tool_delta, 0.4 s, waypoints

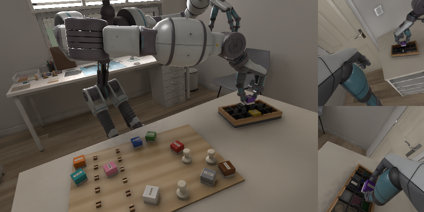R 336 326 673, 3 100 0, 98 -3 21, 16, tips 21 33 153, 23 83 155, 9 55 81. L 333 101 1063, 0 100 0, -70 0 71, 119, tips 22 14 152, 30 -130 154, 6 -130 154. Camera 425, -4 44 89, 100 10 0

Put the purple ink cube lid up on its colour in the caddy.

R507511516499500500485t500506499i501494499m500500500 L501500501500500500500
